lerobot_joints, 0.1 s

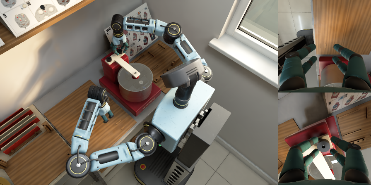R joints 108 25 -104 60 107 -93 150, 590 -180 277, 0 1 -100, -44 -90 0, 29, tips 18 -23 131, 19 23 131, -19 22 131, -19 -23 131. L joints 109 65 -91 129 -74 97 61, 359 209 269, 0 0 -100, 100 -9 0, 43, tips 19 30 131, 19 -29 131, -19 -29 131, -19 29 131. Torso joints 750. Base. Camera -91 482 1311, 32 -41 -85, -78 -63 1
{"right_j1.pos": 108.2, "right_j2.pos": 25.1, "right_j3.pos": -103.7, "right_j4.pos": 60.2, "right_j5.pos": 107.3, "right_j6.pos": -93.0, "right_j7.pos": 150.0, "right_grip.pos": 26, "right_thumb_x.pos": 18.5, "right_thumb_y.pos": -23.0, "right_thumb_z.pos": 131.1, "right_index_x.pos": 18.6, "right_index_y.pos": 22.7, "right_index_z.pos": 131.3, "right_middle_x.pos": -18.6, "right_middle_y.pos": 22.4, "right_middle_z.pos": 131.2, "right_ring_x.pos": -18.6, "right_ring_y.pos": -22.6, "right_ring_z.pos": 131.2, "left_j1.pos": 109.0, "left_j2.pos": 64.6, "left_j3.pos": -91.1, "left_j4.pos": 129.4, "left_j5.pos": -73.8, "left_j6.pos": 97.1, "left_j7.pos": 60.7, "left_grip.pos": 38, "left_thumb_x.pos": 18.8, "left_thumb_y.pos": 29.6, "left_thumb_z.pos": 131.4, "left_index_x.pos": 18.6, "left_index_y.pos": -29.3, "left_index_z.pos": 131.2, "left_middle_x.pos": -18.6, "left_middle_y.pos": -29.1, "left_middle_z.pos": 131.4, "left_ring_x.pos": -18.6, "left_ring_y.pos": 29.2, "left_ring_z.pos": 131.3, "t1.pos": 750.4, "forward.pos": 0.0, "left.pos": 0.0, "turn_left.pos": 0.0}

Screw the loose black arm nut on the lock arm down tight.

{"right_j1.pos": 110.2, "right_j2.pos": 24.9, "right_j3.pos": -102.6, "right_j4.pos": 59.0, "right_j5.pos": 107.8, "right_j6.pos": -95.8, "right_j7.pos": 149.4, "right_grip.pos": 26, "right_thumb_x.pos": 19.0, "right_thumb_y.pos": -22.9, "right_thumb_z.pos": 131.3, "right_index_x.pos": 18.6, "right_index_y.pos": 22.5, "right_index_z.pos": 131.3, "right_middle_x.pos": -18.6, "right_middle_y.pos": 22.1, "right_middle_z.pos": 131.1, "right_ring_x.pos": -18.6, "right_ring_y.pos": -22.9, "right_ring_z.pos": 131.3, "left_j1.pos": 109.0, "left_j2.pos": 64.7, "left_j3.pos": -91.1, "left_j4.pos": 129.4, "left_j5.pos": -73.8, "left_j6.pos": 97.1, "left_j7.pos": 60.7, "left_grip.pos": 38, "left_thumb_x.pos": 18.8, "left_thumb_y.pos": 30.2, "left_thumb_z.pos": 131.3, "left_index_x.pos": 18.6, "left_index_y.pos": -29.8, "left_index_z.pos": 131.7, "left_middle_x.pos": -18.6, "left_middle_y.pos": -29.0, "left_middle_z.pos": 131.5, "left_ring_x.pos": -18.6, "left_ring_y.pos": 29.1, "left_ring_z.pos": 131.4, "t1.pos": 750.5, "forward.pos": 0.0, "left.pos": 0.0, "turn_left.pos": 0.0}
